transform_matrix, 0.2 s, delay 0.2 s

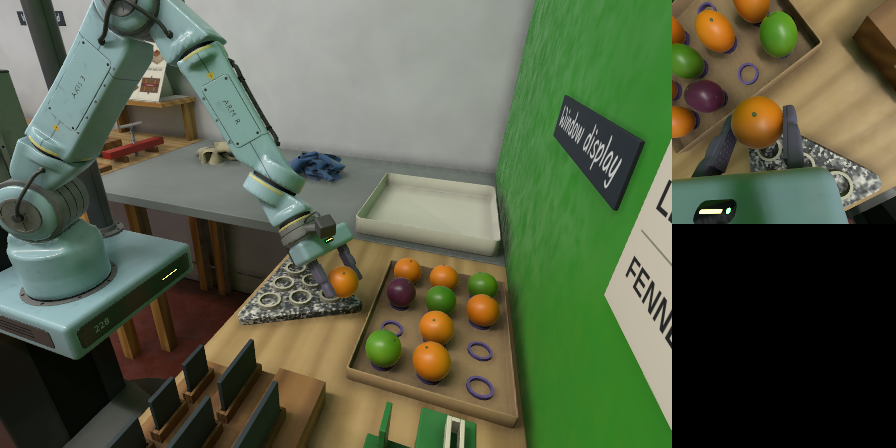R 616 36 74, 61 -28 -74, -43 -90 -2, 50. Base. Camera 773 -408 426, -29 85 -45, 94 33 2
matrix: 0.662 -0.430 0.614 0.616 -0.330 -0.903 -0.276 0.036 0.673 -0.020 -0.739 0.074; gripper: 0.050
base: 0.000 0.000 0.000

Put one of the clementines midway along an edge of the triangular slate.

matrix: 0.652 -0.331 0.682 0.550 -0.153 -0.939 -0.309 0.035 0.742 0.097 -0.663 0.084; gripper: 0.049
